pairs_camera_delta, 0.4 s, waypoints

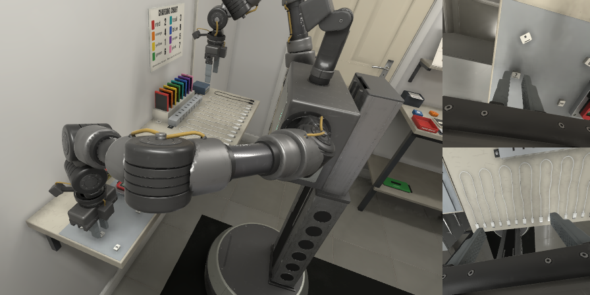R -38 -296 1015, -14 80 59, 23 -55 80, 110. L -325 218 674, -14 79 59, 33 -53 78, 20. Base. Camera 645, 14 -80 -59

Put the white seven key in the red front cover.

R: position x=+0 y=+0 z=+0 | L: position x=-1 y=+11 z=+7 rotation rx=+0.1 ry=-0.4 rz=-0.3 | base forward=+0 left=+0 turn_left=+0.0
